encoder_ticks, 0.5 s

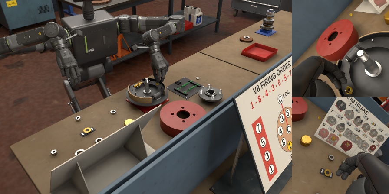R joints 131 69 -95 128 84 -85 60, 422 -262 1042, 0 0 -100, 100 -2 0, 43, tips 15 17 125, 23 76 125, 7 76 125, -10 41 66, -21 39 60. L joints 100 50 -87 121 60 -78 67, 491 156 921, 1 -1 -100, -99 11 -1, 19, tips 15 -27 125, 24 -62 125, 6 -61 125, -10 -43 58, -21 -41 52. Torso joints 210. Base. Camera 1436 -537 1639, -68 44 -58, 56 83 -3
3542,2831,963,3501,3001,1079,2732,43,15,17,125,23,76,125,7,76,125,-10,41,66,-21,39,60,3185,2621,1058,3427,2732,1165,2816,19,15,-27,125,24,-62,125,6,-61,125,-10,-43,58,-21,-41,52,210,0,0,2048

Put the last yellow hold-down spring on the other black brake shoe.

3542,2831,963,3501,3000,1079,2733,43,15,17,125,23,76,125,7,76,125,-10,41,65,-21,39,60,3195,2620,1068,3424,2749,1156,2808,18,15,-30,125,23,-63,125,6,-63,125,-10,-41,64,-21,-39,57,210,0,0,2048
